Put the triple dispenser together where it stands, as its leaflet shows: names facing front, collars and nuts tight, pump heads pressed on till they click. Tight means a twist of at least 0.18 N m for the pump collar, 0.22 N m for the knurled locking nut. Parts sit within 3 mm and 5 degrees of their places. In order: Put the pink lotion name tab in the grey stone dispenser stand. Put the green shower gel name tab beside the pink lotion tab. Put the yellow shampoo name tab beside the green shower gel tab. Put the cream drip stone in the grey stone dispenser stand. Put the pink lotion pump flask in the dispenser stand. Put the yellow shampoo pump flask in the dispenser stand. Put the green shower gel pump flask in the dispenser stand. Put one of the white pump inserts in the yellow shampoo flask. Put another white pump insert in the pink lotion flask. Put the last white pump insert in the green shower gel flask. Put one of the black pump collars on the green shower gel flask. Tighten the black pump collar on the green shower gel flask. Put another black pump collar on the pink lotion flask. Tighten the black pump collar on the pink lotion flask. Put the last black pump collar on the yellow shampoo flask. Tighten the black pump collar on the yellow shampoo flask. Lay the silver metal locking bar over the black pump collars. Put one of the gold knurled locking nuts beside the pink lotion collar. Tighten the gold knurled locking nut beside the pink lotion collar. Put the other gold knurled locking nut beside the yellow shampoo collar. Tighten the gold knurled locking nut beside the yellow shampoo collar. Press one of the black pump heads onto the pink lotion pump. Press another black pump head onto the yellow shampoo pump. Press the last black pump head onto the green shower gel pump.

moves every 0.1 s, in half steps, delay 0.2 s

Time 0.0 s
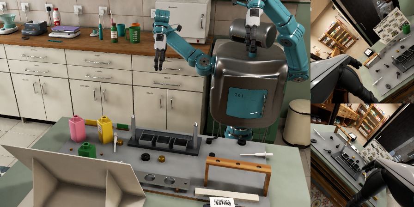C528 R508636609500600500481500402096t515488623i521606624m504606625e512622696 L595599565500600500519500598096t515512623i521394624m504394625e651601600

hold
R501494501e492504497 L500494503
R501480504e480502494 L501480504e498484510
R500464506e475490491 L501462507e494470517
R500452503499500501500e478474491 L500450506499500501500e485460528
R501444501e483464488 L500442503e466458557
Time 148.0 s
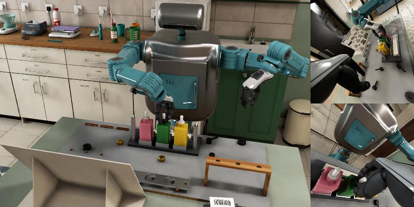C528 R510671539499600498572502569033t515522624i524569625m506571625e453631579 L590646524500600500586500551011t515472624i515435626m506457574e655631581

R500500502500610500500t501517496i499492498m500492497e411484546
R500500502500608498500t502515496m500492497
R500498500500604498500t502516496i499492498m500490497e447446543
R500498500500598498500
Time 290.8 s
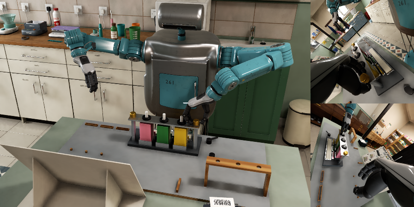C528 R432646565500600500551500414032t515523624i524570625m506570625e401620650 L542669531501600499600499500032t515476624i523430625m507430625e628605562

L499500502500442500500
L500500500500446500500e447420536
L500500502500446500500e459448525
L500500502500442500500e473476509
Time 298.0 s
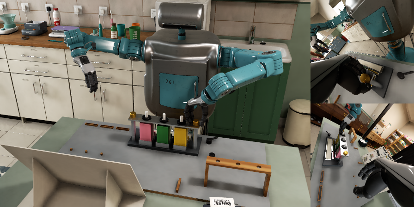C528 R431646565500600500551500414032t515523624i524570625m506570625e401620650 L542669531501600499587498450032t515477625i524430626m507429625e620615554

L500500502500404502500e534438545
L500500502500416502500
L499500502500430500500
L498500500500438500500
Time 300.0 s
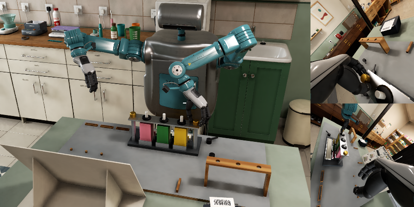C528 R431646565500600500551500414032t515523624i524570625m506570625e401620650 L542669531500600501407499538032t515477625i524430626m507429625e583595558

L498500500500420500500
L500500500500450500500
hold
hold
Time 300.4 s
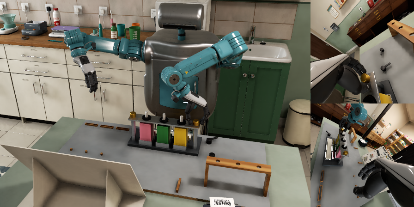C528 R431646565500600500551500414032t515523624i524570625m506570625e401620650 L542669531499600501402499480032t515477625i524430626m507429625e577600556

hold
Lt500497500i500502500m500501500
L500500498500502500500t500493500i500506500m500507500
Lm500511500
L500500500500506500500t500494500i500506500m500506500
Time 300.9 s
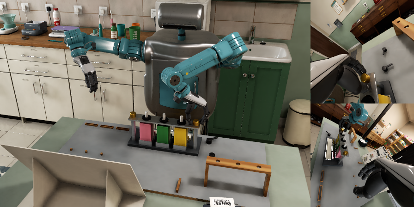C528 R431646565500600500551500414032t515523624i524570625m506570625e401620650 L542669531499600501402499479030t515475625i524431626m507430625e577600556

L500500500500528500500t500499499i500502499m499501499e501488506
L500500500500558500500t501492498i500504499m499503498
L500502502500586500500t501485495i499506498m499506497
L500500502500604500500t501481494i499509497m500508497e542468512
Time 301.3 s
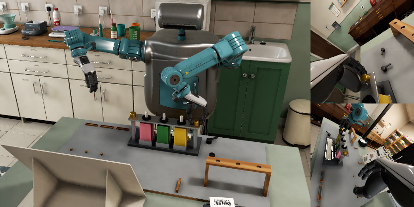C528 R431646565500600500551500414032t515523624i524570625m506570625e401620650 L542669531499600501400499494021t515471625i524436626m506436625e578597557

L500500500500612500500t500484495i499508497m500507497
L500500500500614500500t499483494i499509497m500507497
L502500500500614500500e586488507
L502500500500614500500
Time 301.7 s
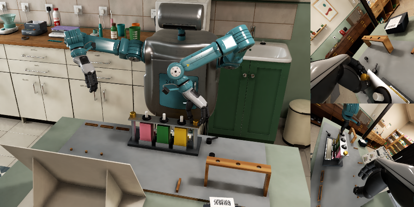C528 R431646565500600500551500414032t515523624i524570625m506570625e401620650 L542670531501600501424500566018t516469624i524437625m506437625e590592559

L500500500502614500500e610510509
L500500500502614501500
L500500502500612502500e611534515
L502500501500610500500
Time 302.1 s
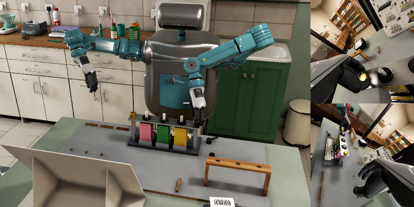C528 R431646565500600500551500414032t515523624i524570625m506570625e401620650 L542670531502600501500499600017t516469624i524437625m506437625e612594561

L500500500500598500500
L500500500502586500500
L500500500502580500500t499487496i498507498
L500500500500580500500t499490497i499506499m500506498e526562487
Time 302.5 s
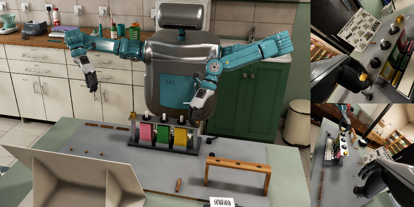C528 R431646565500600500551500414032t515523624i524570625m506570625e401620650 L542670531502600499569499572017t516469624i524437625m506436625e628603564

L500500500500580500500
L502500500500582500500t500488497m500505498
L500502500500590500500i499506498m500506498
L500502500500598500500t500485495i498508497m500507497
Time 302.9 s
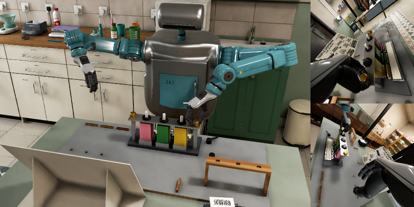C528 R431646565500600500551500414032t515523624i524570625m506570625e401620650 L542669531501600499598499521018t515470624i524437625m506437625e631615560

L500502500500606500500t500483494m500508497e436534459
L500500500500612500500
L500500500500616498500e402512463
L498500500498616499500
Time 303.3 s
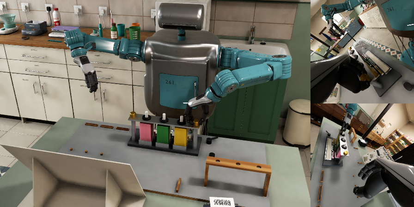C528 R431646565500600500551500414032t515523624i524570625m506570625e401620650 L542670531500600499587500450018t515469624i523437625m506437625e619623552

L498500500498616499500e391504478
L500500500500616498500
L500500500500602498500t495483495m501506498e413486498
L500500502498580499500t492483495i499510498e437470504
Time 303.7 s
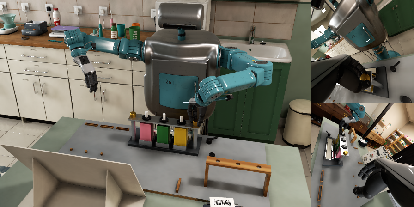C528 R431646565500600500551500414032t515523624i524570625m506570625e401620650 L542670531498600500519500402017t519469624i523436625m506438625e597625547

L500500502498550499500
Lt490483495m500504498
hold
L504502499
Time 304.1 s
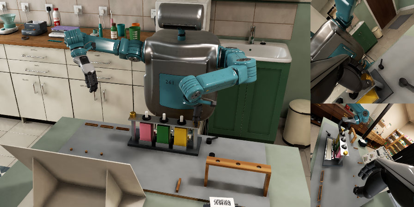C528 R431646565500600500551500414032t515523624i524570625m506570625e401620650 L541670531498600501470501404017t521470624i523436626m506439625e588621547

L502502500498502499500t491485495i500508497
Lt496494498i500503499m500502499
L504502499498504499500t500501500i500499500m500499500
Lt500501500
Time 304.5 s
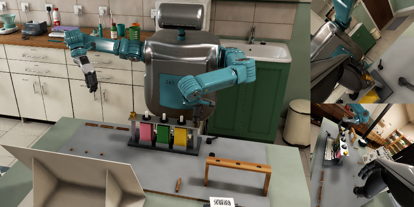C528 R431646565500600500551500414032t515523624i524570625m506570625e401620650 L541670531498600501470500405018t520470625i523436625m506439625e588621547

Lt500502500i500498500m500498500
L502502500500486500500t499502500i500497500m500498500e506490500
L502502500500468500500t499504500i500495500m500495500
L501502498498450500500t497506500i500494500m501493500
